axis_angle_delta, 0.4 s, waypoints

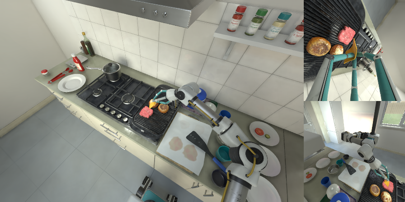R 592 307 1122, -6 71 -70, -6 70 71, 3, tips 0 -7 200, 8 4 201, -7 4 200. Base. Camera 113 44 1815, 53 32 -79, 51 -86 0

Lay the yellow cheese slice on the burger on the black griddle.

position: 0.0 -0.3 0.1; rotation: 0.98 0.05 0.17 0.1; gripper: 0.0; thumb: 0.0 0.1 0.0; index: -0.1 -0.1 0.0; middle: 0.1 0.0 0.0
base: 0.4 0.9 0.2
